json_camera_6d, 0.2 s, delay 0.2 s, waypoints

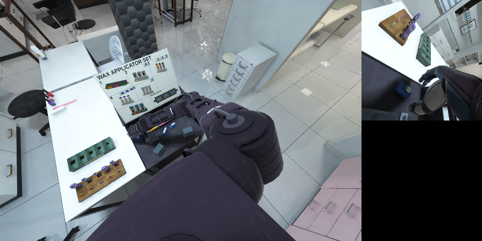R -276 87 766, -5 23 97, -98 17 -9, 49, tips 13 8 105, 20 70 105, 5 70 106, -8 34 55, -18 33 50. Base. Head -44 61. Camera 783, 0 -48 -87
{"arm": {"position": [-0.276, 0.087, 0.766], "rotation": [0.187, 0.958, -0.216, -0.981, 0.170, -0.094], "gripper": 0.049, "thumb": [0.013, 0.008, 0.105], "index": [0.020, 0.070, 0.105], "middle": [0.005, 0.070, 0.106], "ring": [-0.008, 0.034, 0.055], "little": [-0.018, 0.033, 0.050]}, "base": [0.000, 0.000, 0.000], "head": [-0.766, 1.064]}

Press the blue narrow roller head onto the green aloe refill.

{"arm": {"position": [-0.281, 0.099, 0.772], "rotation": [0.275, 0.951, -0.141, -0.956, 0.255, -0.141], "gripper": 0.050, "thumb": [0.013, 0.008, 0.104], "index": [0.020, 0.070, 0.105], "middle": [0.005, 0.071, 0.106], "ring": [-0.008, 0.034, 0.054], "little": [-0.018, 0.033, 0.049]}, "base": [0.000, 0.000, 0.000], "head": [-0.766, 1.063]}
